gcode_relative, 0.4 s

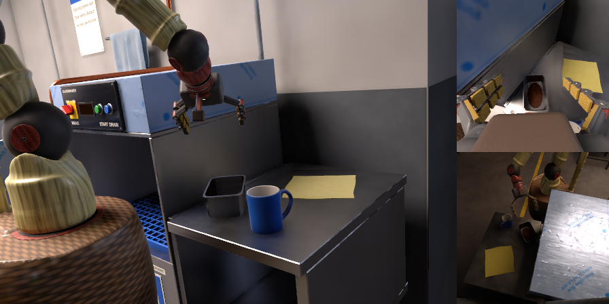R 428 -101 1143, 59 45 -67, 60 -80 -1, 132. Camera -254 -806 1298, 70 68 -23, 67 -73 -12

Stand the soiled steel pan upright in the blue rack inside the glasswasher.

G91 G1 X-0.3 Y0.2 Z-29.9
